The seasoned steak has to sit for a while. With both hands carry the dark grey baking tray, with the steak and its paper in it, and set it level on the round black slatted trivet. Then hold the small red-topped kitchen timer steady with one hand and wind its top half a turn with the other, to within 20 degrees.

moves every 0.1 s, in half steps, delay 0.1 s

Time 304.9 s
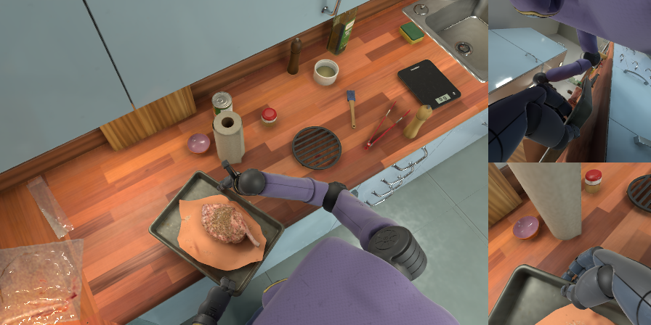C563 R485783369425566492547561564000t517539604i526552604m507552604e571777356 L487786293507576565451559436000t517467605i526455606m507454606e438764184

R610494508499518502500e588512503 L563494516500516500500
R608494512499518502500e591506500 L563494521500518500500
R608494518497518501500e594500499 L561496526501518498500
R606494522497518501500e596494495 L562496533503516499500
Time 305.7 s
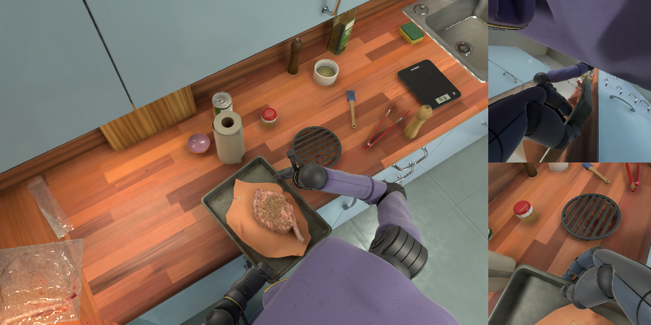C563 R530783380425566511561562550000t517539604i526552604m507552604e614774353 L513786306523576560436559450000t517467605i526455606m507455606e439768213

R598502545499514502500 L568502555501510498500
R594502549499512502500 L568502560503510499500
R592502555500510500500 L570504565503508499500
R589502562500508500500 L572504570501504498500
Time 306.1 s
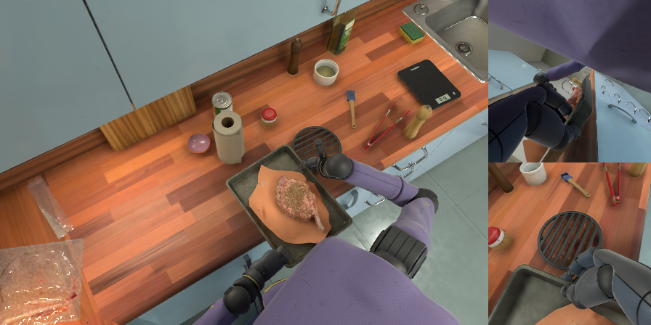C563 R550785391426566516565562545000t517539604i526552604m507552604e631770345 L528788318528576559432559456000t517467605i526455606m507455606e446771231

R583502571 L572502575500502500500
R577502579 L574502580
R568502584501500503500 L573502584501496498500
R557500585501498503500 L564500584501494498500
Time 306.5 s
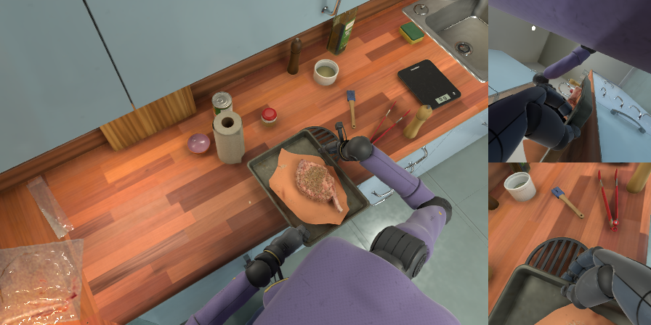C563 R566787407426565517565562544000t517539604i526552604m507552604e635769341 L543790335528577558432558456000t517467605i526455606m507455606e460772249

R543498586 L551496583503494499500
R530496583500498500500 L538496579503494499500
R520498576500498500500 L527500573
R512498564 L519500563501496498500
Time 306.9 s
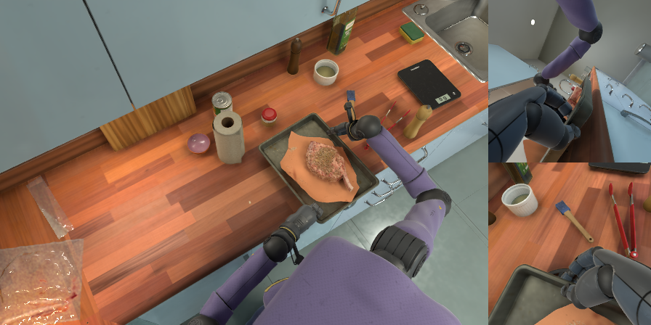C563 R573788425426566514564562546000t517539604i526552604m507552604e633765347 L552791352527576559433559454000t517467605i526455606m507455606e473767262

R508502551502500501500 L511502550
R506506537t504527483i500479487m500489494 L508508536501496498500
R504510526501500503500 L505512524
R503512514 L503512514
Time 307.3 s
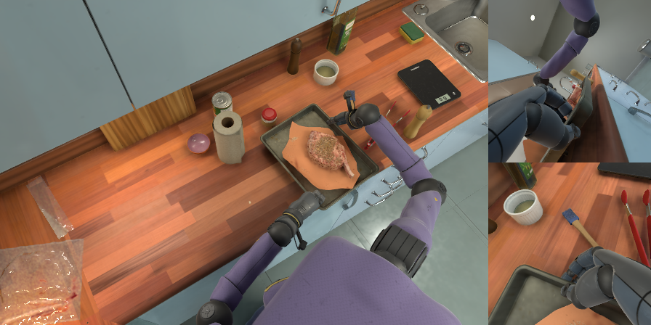C563 R573790434426566514563562547000t517538604i526552604m507552604e630762352 L554793361526576559434559453000t517467605i526455606m507455606e480762268

R502512505 L499512506
R503510499 L500512500
R502506496 L502508496
R502504496 L502506496
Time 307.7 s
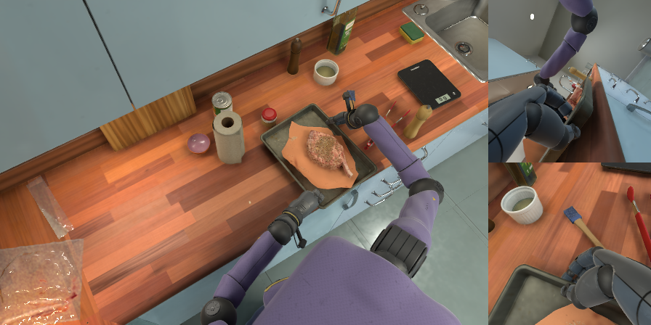C563 R573793435426565514563562547000t517538604i526552604m507552604e629764352 L554796362526576559434559453000t517467605i526455606m507455606e481762269

hold
L499502497500498500500
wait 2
R503502497t502516492i500488494m500494497 Lt503479491i500515491m500508496
Rt500502500i500499500m500499500 L496500498t500498499i500501499m500501499
R505500498t500498500i500502500m500502500 Lt500502500i500498500m500498500
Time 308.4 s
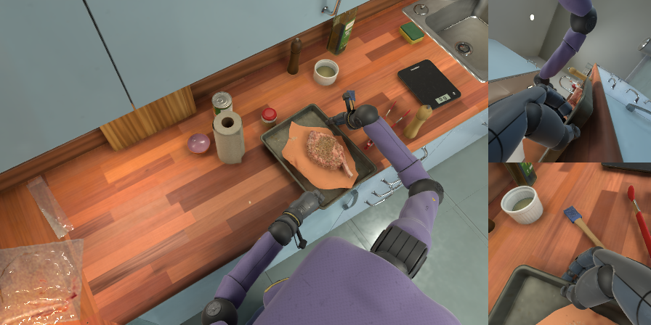C563 R573793435425565514563562547000t517537604i526552604m507552604e629764352 L554797362526576560434559454000t517468605i526454607m507454607e482762269

R505498498t500497500i500504500m500504500 L495498496t500504500i500496500m500496500
R504496500t500486500i500510501m500510501 L496496494t500508500i500491500m500490500
R506492501500500500500t500469499i500523502m500524502 L494492493t500521500i500480500m500482499
R508478501t500462500i500531502m500531502 L493480491t500529500i500471499m500472499
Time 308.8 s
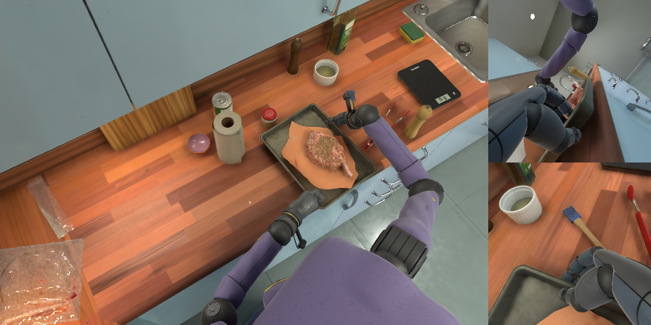C563 R574793436425565514563562546016t517528605i526560605m507560605e629764352 L553796362526576560434559453012t517474605i526447607m507447607e481763268

R509466504t500473500i500522501m500522501 L490468489t500531500i500468500m500468500
R506458507503494497500t500487500i500509500m500509500 L473462482
R500458511504488495500 L458464477500498496500
R496466509508478492500 L452474475497490486500
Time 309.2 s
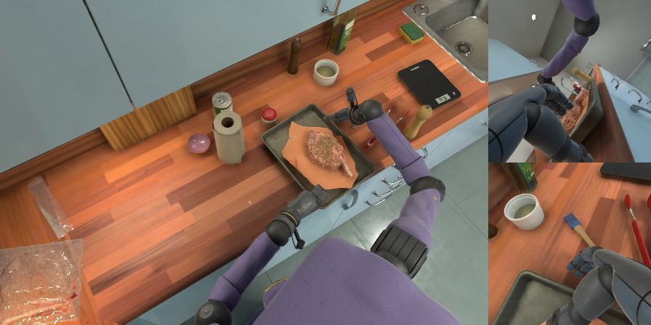C563 R575787437426566513562561549073t517496606i526585606m507585606e629760354 L549790360526576560435559453079t517507605i526413607m507413607e473762265

R492476508511470490500 L454484476495484476500
R491482505512468488500 L456494477495480472500t500501500
R491480507514466487500 L454496480495478472500e496556448
R489482506514466487500 L454500480495480472500e497548451
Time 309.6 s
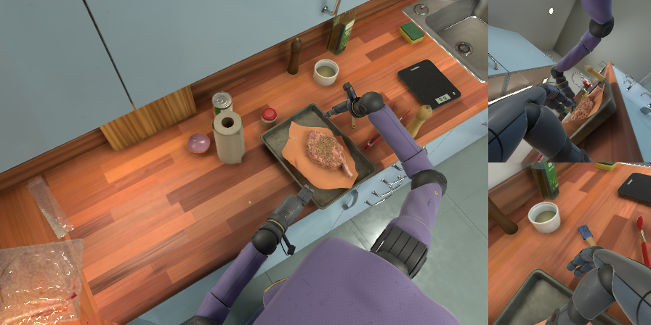C563 R574783439430571502554552566073t517496606i526585606m507585606e629755357 L539788355531573561452567443082t517509605i526411607m507411607e470775254

R484484506512466488500 L454500480496480470500e499544452
R484486506512466488500 L453504478496480470500e504544450
R482484505514466488500 L453504478495478472500e511542448
R482486505514466488500 L453504478495478472500e518542449
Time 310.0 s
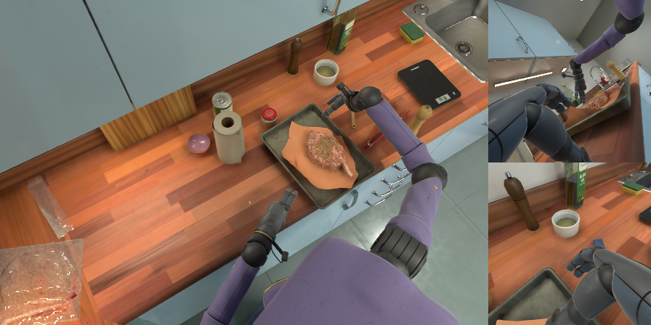C563 R570780441438578492539540583073t517496606i526585606m507585606e628751360 L529788351538568563477573435082t517509605i526411607m507411607e471784243

R481488505512466488500 L453502478495480472500e521540450
R479488504512466488500 L451504477495480472500e525538452
R477488503512466488500 L449502476495480472500
R477490503512466488500 L448504473496480470500
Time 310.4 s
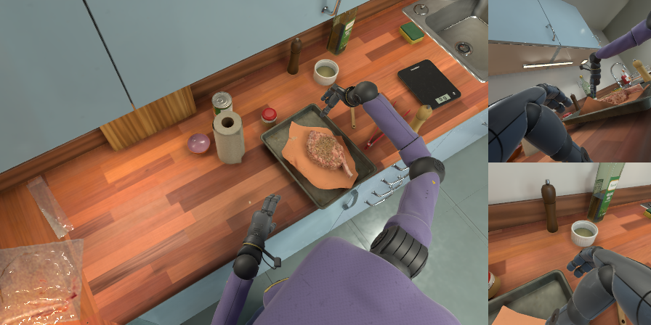C563 R566778442448584485520529594073t517496606i526585606m507585606e624748364 L519789347542562566503572430082t517509605i526411607m507411607e476792232

R475490502513466490500 L448502473496480470500
R473492502513466490500 L446502473495478472500
R473494502512466488500 L445502470495478472500
R472494499512466488500 L445504470495480472500
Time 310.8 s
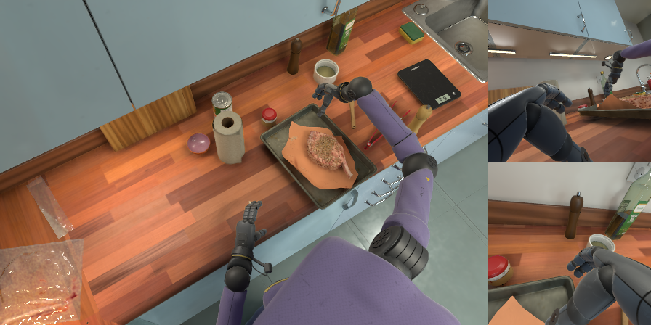C563 R561777444460590481497520598073t517496606i526585606m507585606e619749366 L507789342544555571530565430082t517509605i526411607m507411607e483798222

R468494497514464488500 L444502469495480472500
R468496499514464488500 L440500468495480472500
R466496498513466490500 L438500467495480472500
R462496497513466490500 L434500465496480470500
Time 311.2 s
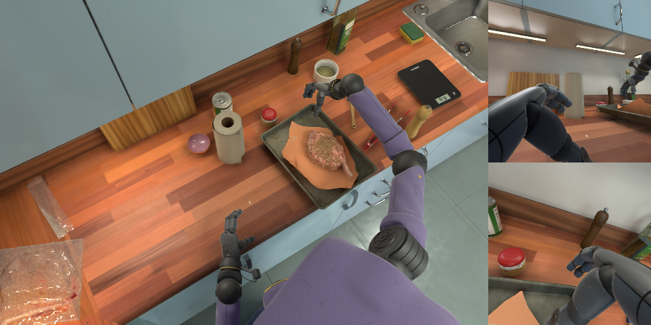C563 R555777444473594480473512595073t517496606i526585606m507585606e612750369 L494790336545549575553553434082t517509605i526411607m507411607e488801215

R462498497513466490500 L433500464496480470500
R459498495513466490500 L429498463493478471500
R454498495513466490500 L426496464493478471500
R450496496513464490500 L423496462495480472500
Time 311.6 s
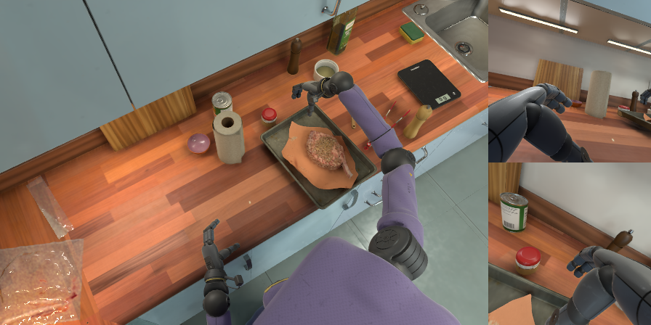C563 R546778444485598484450506586073t517496606i526585606m507585606e604751371 L479790329543543580573536442082t517509605i526411607m507411607e492802210

R443494495513464490500 L418496463495480472500e474496480
R434490496515466491500 L414494461495480472500e448492473
R428488495517468492500 L413494460495480472500e440488472
R430492496514470493500 L420500463494482473500e455490478
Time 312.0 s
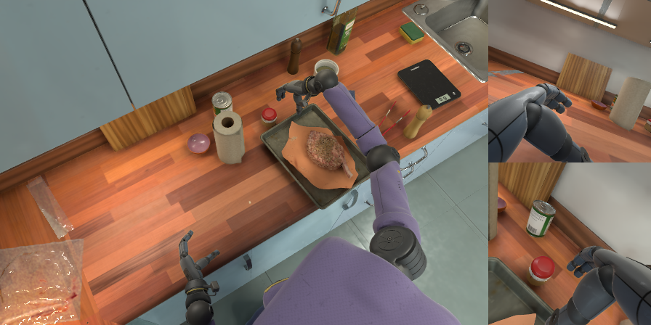C563 R534777444495600491430503571073t517496606i526585606m507585606e592750374 L461790322540537584586517452082t517509605i526411607m507411607e484801204

R436498496511474494500 L430504470496484479500
R453510497511482496500 L451510477496488483500
R470518498507488499500 L468514484498492488500
R488514497504492500500 L484510491
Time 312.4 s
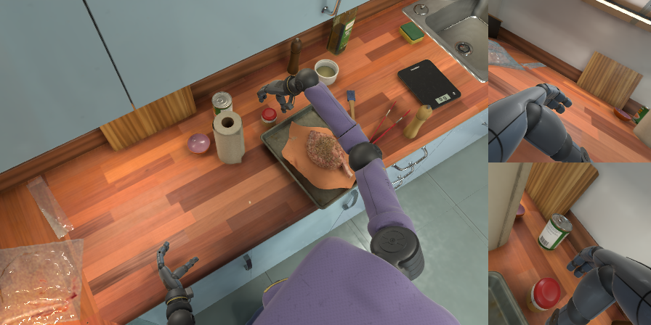C563 R521779444500600499419500558073t517496606i526585606m507585606e583749374 L448791316536534587592502461082t517509605i526411607m507411607e481800202

hold
L502496496500500500500
L502496496
hold
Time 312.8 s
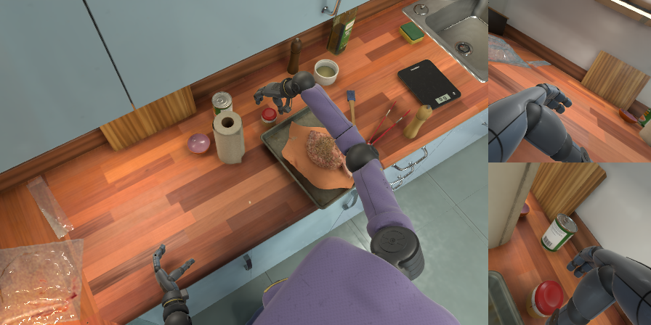C563 R520780444500600500417500556073t517496606i526585606m507585606e583750374 L447793316536534587592500462082t517509605i526411607m507411607e481800201

hold
hold
R500496496 L499498497
R498496495 L500498496
L500498496
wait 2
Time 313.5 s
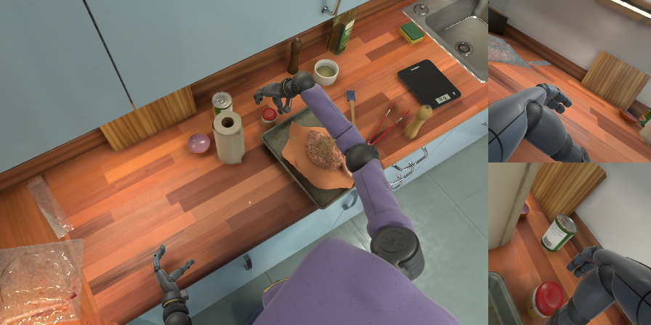C563 R520780444500600500417500556073t517496606i526585606m507585606e583750374 L446793315536534587592500462082t517509605i526411607m507411607e481800201

R499512493t500503500i500498500m500499500
R496532489t500509501i500493500m500496500
R498542490t500504500i500496500m500498500
R501540494t500498499i500500501
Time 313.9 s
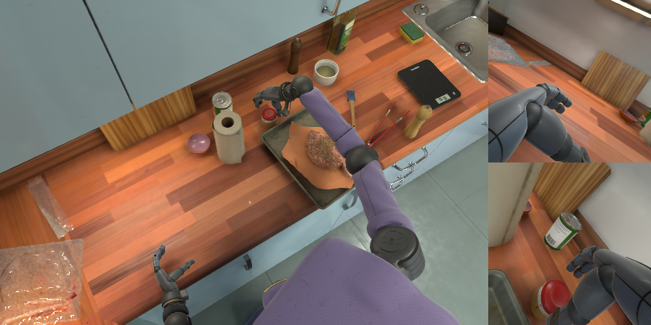C563 R519786443500600500417500556063t517502606i526581606m507581606e583753373 L446793315536534587592500462082t517509605i526411607m507411607e481800201

R500532496i500502500
R500522496
R502510496t500499500
hold
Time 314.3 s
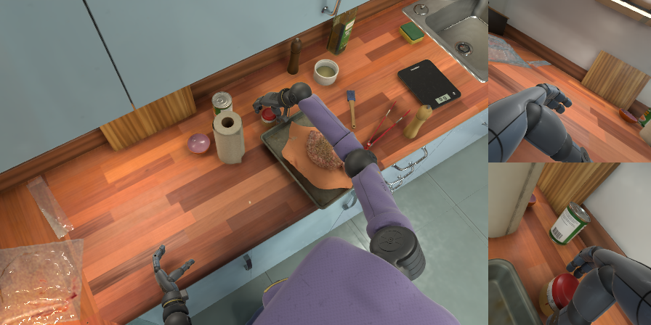C563 R520792443500600500417500556069t517498605i526583607m507583607e583755372 L446793315536534587592500462082t517509605i526411607m507411607e481800201

hold
hold
Rt500513500i500488500m500488500
hold
Rt500512500i500488500m500488500
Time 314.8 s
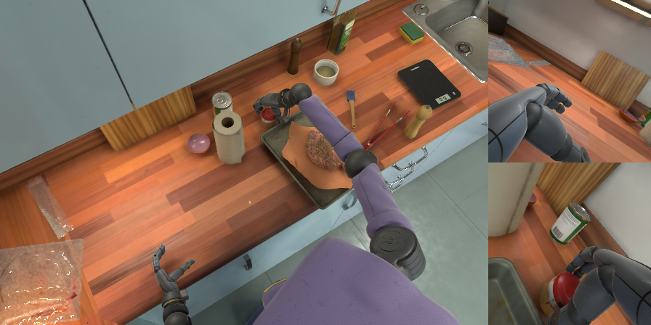C563 R520792443500600500417500556052t517507606i526574607m507574607e583755372 L446793315536534587592500462082t517509605i526411607m507411607e481800201

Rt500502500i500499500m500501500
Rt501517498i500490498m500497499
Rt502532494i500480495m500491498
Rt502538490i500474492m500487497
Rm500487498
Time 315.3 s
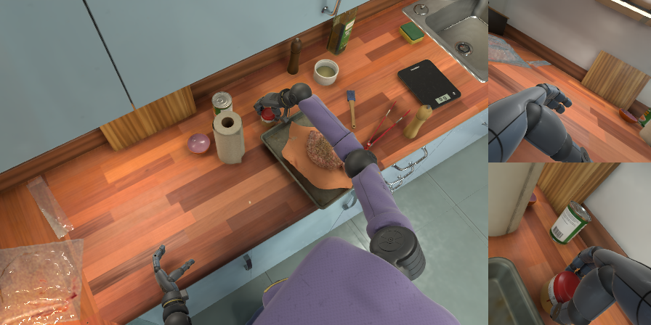C563 R520792443500600500417500556046t518510606i526572606m507572606e583755372 L446793315536534587592500462082t517509605i526411607m507411607e481800201

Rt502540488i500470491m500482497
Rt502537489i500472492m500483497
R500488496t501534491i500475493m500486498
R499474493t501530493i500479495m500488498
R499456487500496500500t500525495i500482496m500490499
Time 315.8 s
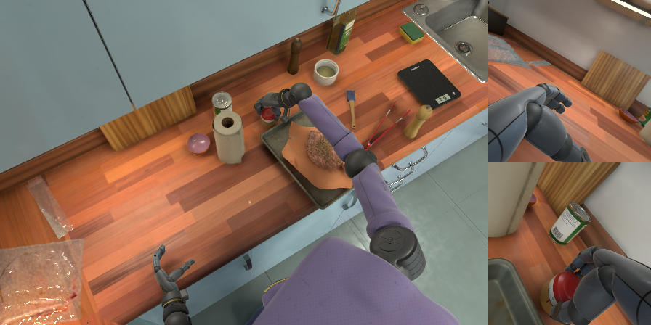C563 R519790443500600500417500556046t518509606i526572606m507572606e583754372 L446793315536534587592500462082t517509605i526411607m507411607e481800201

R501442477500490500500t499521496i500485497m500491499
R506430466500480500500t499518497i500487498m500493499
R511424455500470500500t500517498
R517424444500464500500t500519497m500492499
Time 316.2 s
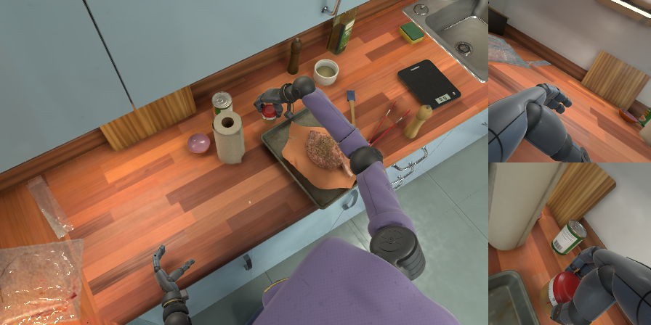C563 R521777436500600501410500544047t517509606i526572606m507572606e588751373 L446793315536534587592500462082t517509605i526411607m507411607e481800201

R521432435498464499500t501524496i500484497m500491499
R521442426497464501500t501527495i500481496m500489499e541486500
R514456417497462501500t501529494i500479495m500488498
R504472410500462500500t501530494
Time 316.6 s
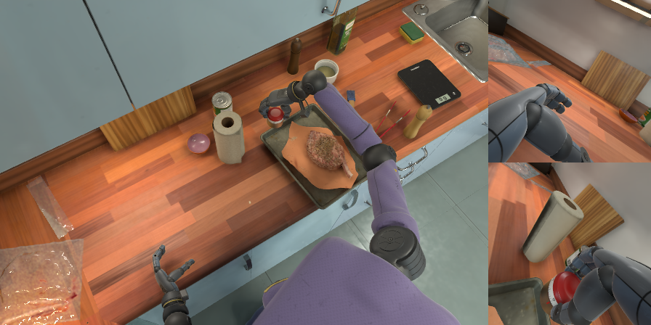C563 R524765421500600500402500518047t517509606i526571607m507571607e597749373 L447793315536534587592500462082t517509605i526411607m507411607e481799201

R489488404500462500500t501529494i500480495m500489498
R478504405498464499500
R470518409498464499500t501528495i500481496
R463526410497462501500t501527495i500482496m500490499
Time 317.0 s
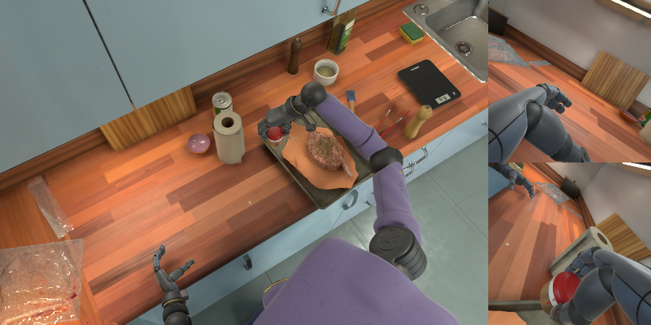C563 R520766402500600501400500491047t517509606i526571607m507571607e599752372 L446793315536534587592500462082t517509605i526411607m507411607e481799201

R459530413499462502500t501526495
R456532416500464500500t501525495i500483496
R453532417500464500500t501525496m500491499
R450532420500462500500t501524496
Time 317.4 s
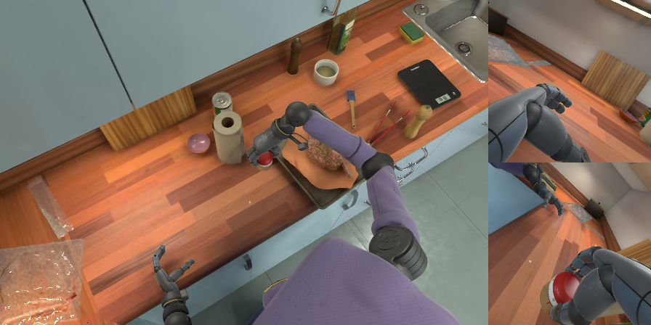C563 R511773384500600500407500464047t517509606i526571607m507571607e593758370 L446793315536534587592500462082t517509605i526411607m507411607e481799201

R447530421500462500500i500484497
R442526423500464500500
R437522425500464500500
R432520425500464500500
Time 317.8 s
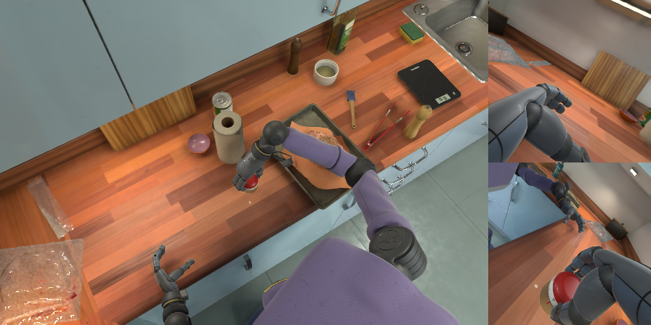C563 R498780368500600500421501439047t517509606i526572607m507572607e580763367 L446793315536534587592500462082t517509605i526411607m507411607e481799201

R427516427499464502500
R421512431499464502500
R419508435500462500500
R416506438500464500500
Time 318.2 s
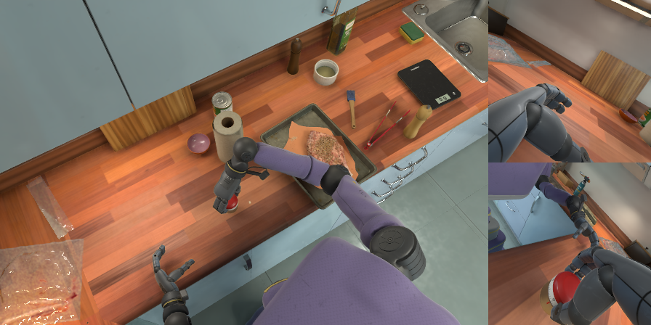C563 R481784354500600500440500420047t517509606i526572607m507572607e560764362 L446793315536534587592500462082t517509605i526411607m507411607e481799201

R415504439502464501500
R418506443502466501500
R426510449502468501500
R439516454500476500500
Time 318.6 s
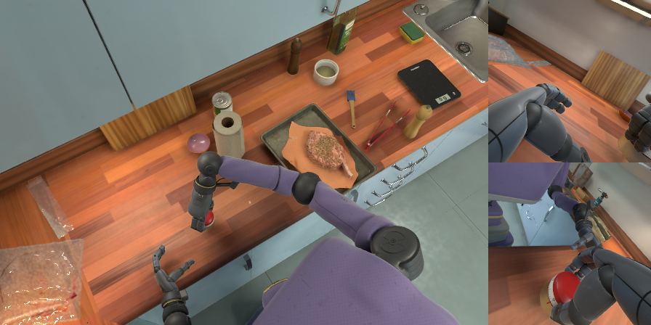C563 R463786342500600500463500407047t517509606i526572607m507572607e539757353 L446793315536534587592500462082t517509605i526411607m507411607e481799201

R453518462
R468518473
R481516483501500503500
R491514490
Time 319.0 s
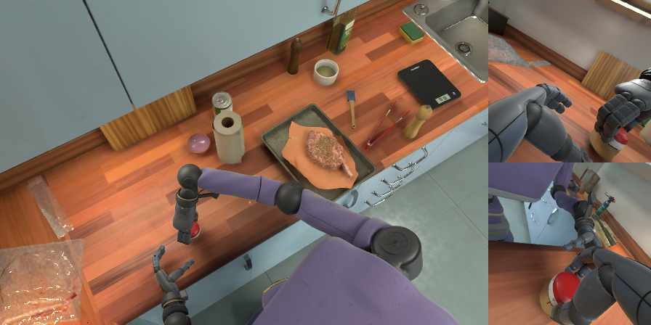C563 R455790336500600500467500405047t517509606i526572607m507572607e530755346 L446793315536534587592500462082t517509605i526411607m507411607e481799201

R497510492
R500506496
hold
hold
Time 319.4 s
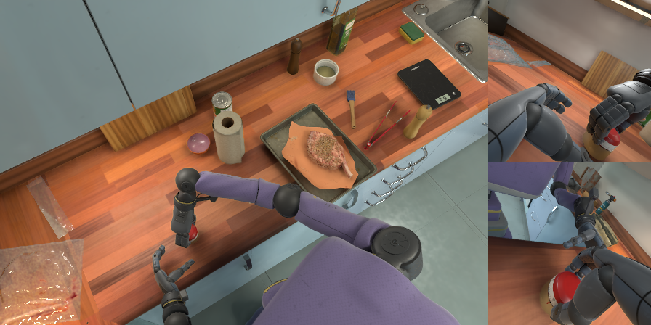C563 R454792335500600500467500405047t517509606i526572607m507572607e530755345 L446793315536534587592500462082t517509605i526411607m507411607e481799201

Rt500518498i500487498m500493499 L510504517
Rt500506500i500496500m500498500 L519512537e504502532
R503496499t500499500i500501500m500501500 L526518550e492498538
R503494499t500497500i500503500m500503500 L525518552e488496538
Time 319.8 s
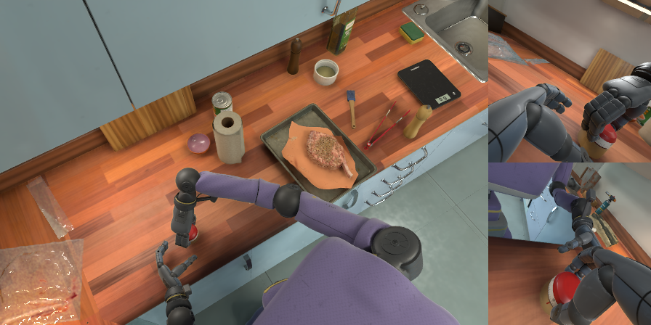C563 R454792335500600500467500405049t517507606i526572607m507572607e530755345 L449795322536534587592500462082t517509605i526411607m507411607e481800206

R503490499t500496500i500505500m500505500 L524516550e500496541
R503488499t500494500i500506500m500507500 L522514544
Rt500496500i500503500m500503500 L518510534
Rt500499500 L513506521
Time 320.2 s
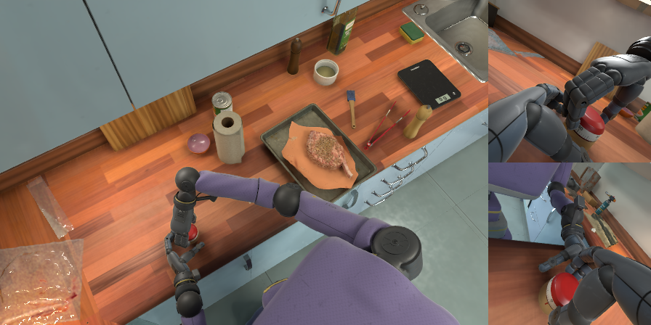C563 R454791335500600500467500405061t517502606i526578607m507578607e530755345 L454799331536534587592500462082t517509605i526411607m507411607e483799214

R503498499 L507502509
hold
Rt500501500
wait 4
R504498500
hold
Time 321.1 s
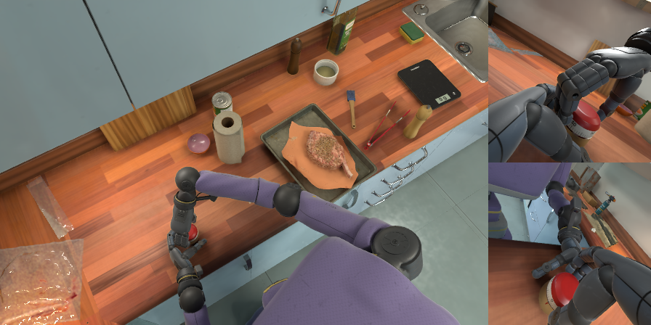C563 R454791335500600500467500405059t517503606i526578607m507578607e530755345 L454799333536534587592500462082t517509605i526411607m507411607e483799215

hold
hold
Rt500510500i500490500m500490500 Lt500488501i500511500m500511500
Ri500493499m500497499
R503496499t500503500i500497500m500497500 Lt500488500i500510499m500510499
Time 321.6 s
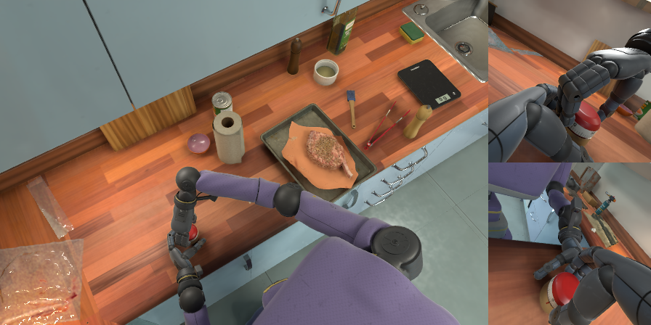C563 R454791335500600500467500405050t517507606i526573607m507573607e530755345 L454799333536534587592500462065t517500606i526419607m507419607e483799215

Rt500505500i500495500m500497500 Lt500491499i500511499m500511499
Rt501520497i500484497m500490499 Lt500493500i500507500m500507500
Rt502535492i500474493m500485498 Lt500490500i500508500
Rt503540489i500472491m500484497 Lt501475497i500516497m500508499
